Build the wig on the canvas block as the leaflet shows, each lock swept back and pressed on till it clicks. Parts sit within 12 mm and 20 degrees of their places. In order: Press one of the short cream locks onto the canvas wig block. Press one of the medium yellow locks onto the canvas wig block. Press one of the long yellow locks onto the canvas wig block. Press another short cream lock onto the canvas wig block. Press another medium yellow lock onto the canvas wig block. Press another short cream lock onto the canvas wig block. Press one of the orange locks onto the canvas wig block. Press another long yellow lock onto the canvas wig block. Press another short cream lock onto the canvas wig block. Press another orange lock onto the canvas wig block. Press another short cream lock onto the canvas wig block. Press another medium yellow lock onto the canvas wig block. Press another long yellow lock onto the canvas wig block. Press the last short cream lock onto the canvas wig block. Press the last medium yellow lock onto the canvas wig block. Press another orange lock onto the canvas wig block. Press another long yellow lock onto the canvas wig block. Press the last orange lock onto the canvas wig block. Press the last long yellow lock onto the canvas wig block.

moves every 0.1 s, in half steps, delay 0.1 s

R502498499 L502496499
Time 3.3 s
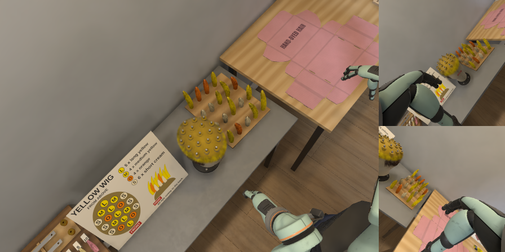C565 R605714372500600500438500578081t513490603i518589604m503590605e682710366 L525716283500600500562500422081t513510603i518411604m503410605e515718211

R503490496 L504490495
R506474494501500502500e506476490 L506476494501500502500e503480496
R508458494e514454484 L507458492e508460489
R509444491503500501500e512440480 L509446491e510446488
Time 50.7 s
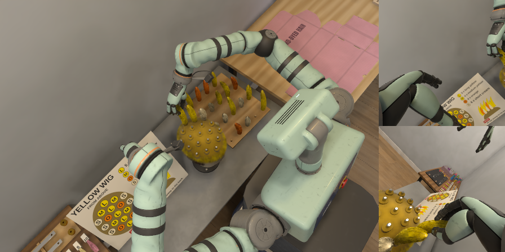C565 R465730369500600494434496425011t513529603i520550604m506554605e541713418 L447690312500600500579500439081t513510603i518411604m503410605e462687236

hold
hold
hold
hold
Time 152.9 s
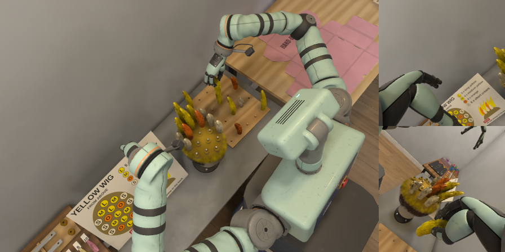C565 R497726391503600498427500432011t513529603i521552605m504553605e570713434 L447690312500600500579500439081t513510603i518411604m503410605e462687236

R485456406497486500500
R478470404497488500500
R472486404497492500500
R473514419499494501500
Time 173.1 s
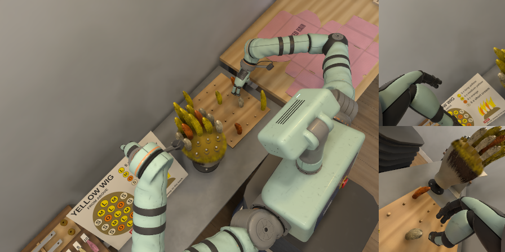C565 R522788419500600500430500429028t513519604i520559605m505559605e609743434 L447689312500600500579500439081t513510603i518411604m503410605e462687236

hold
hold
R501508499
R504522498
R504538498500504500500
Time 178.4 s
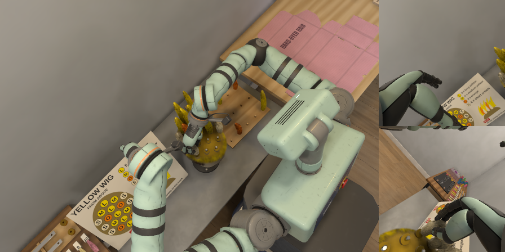C565 R477736337500600498435499424012t512528604i520551605m506555605e534714411 L447690312500600500579500439081t513510603i518411604m503410605e462687236

Rt502520492m499485493
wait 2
R504500501499500501500
R506504500497498506500
R506506500
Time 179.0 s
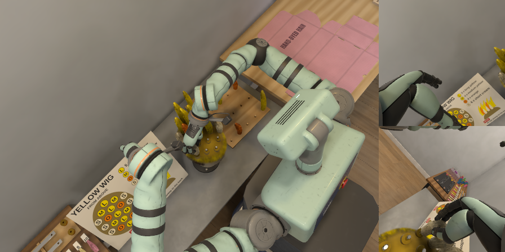C565 R477737337500600498435498424012t512528604i520551605m506554605e534715412 L447690312500600500579500439081t513510603i518411604m503410605e462687236

R503508500
R503510500
R503510500
hold
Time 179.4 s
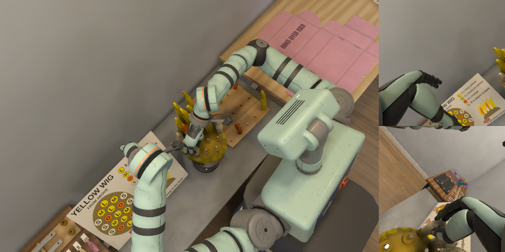C565 R477740337498600497435497424012t512528604i520551605m506554605e535717413 L447690312500600500579500439081t513510603i518411604m503410605e462687236

R503500500
hold
hold
R504506501t502521491m499484492
R504514501
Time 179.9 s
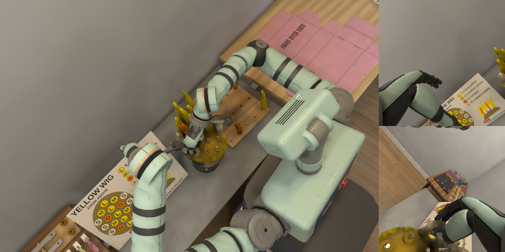C565 R477740337498600497435497424012t512528604i520551605m506554605e535718413 L447690312500600500579500439081t513510603i518411604m503410605e462687236

R503516500
R503520500
R503526500t503522491i498491497m499487495
R501530501
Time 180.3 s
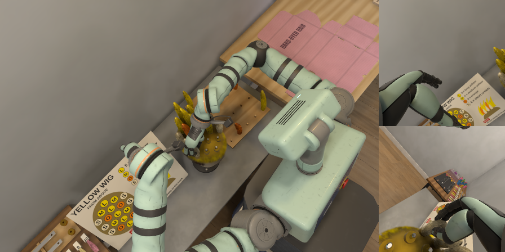C565 R478742337497600497435496424012t512528604i520551605m506555605e535719413 L447689311500600500579500439081t513510603i518411604m503410605e462687236

hold
hold
hold
R501508501
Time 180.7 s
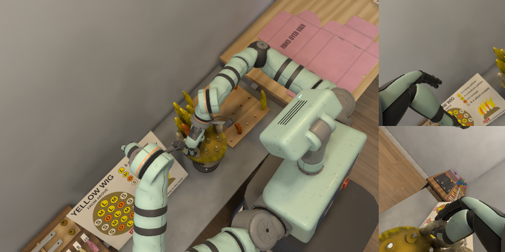C565 R478742337497600496435495424012t512528603i520551605m505555605e535720413 L447689312500600500579500439081t513510603i518411604m503410605e462687236

R501492501
R500490500
R503492500
hold
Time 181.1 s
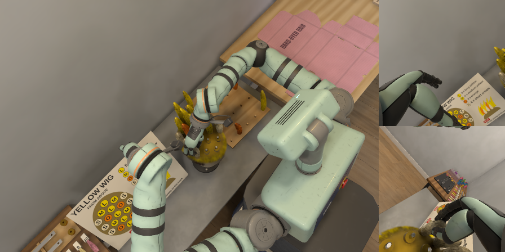C565 R477741337498600497436497424012t513528604i520551605m506554605e534718413 L447690312500600500579500439081t513510603i518411604m503410605e462687236

hold
Rt501516494i499494498m499490496
Rt500506498i500498499m500497499
Rt500499500i500501500m500501500
Rt500499500i500501500m500501500
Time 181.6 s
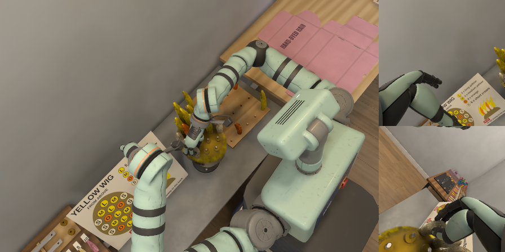C565 R477741337498600497435497424014t513527604i520552605m505555606e535718413 L447689312500600500579500439081t513510603i518411604m503410605e462687236

Rt500498500i500502500m500502500
Ri500502500
R504496501t500498500i500503500m500502500
R506484503t500496500i500503500
R510470507i500503500m500501499
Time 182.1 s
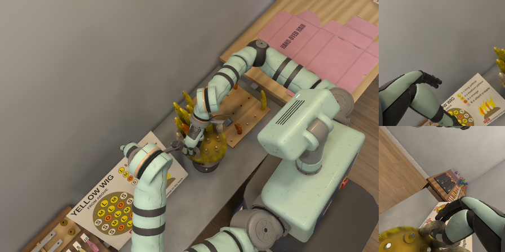C565 R478740337498600497435497424019t512525604i520555605m505558606e535717413 L447690312500600500579500439081t513510603i518411604m503410605e462687236

R526460514m500500499
R544454523
R565458540500502500500
R579468556t500497500i500503500m500502500
